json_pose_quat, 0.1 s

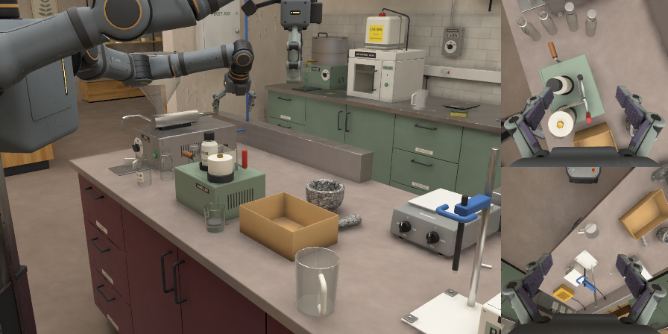R 616 27 1427, 0 0 -100, 0 100 0, 106. L 381 682 1228, -23 43 -88, 89 46 0, 105. Camera 652 -888 1550, -13 94 -31, 99 13 -1
{"right": {"position": [0.616, 0.027, 1.427], "rotation": [0.001, 0.000, -1.000, 0.001], "gripper": 0.106}, "left": {"position": [0.381, 0.682, 1.228], "rotation": [0.214, -0.504, -0.827, -0.128], "gripper": 0.105}}

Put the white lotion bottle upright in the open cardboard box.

{"right": {"position": [0.615, 0.027, 1.427]}, "left": {"position": [0.362, 0.660, 1.204], "rotation": [0.229, -0.441, -0.860, -0.111], "gripper": 0.069}}
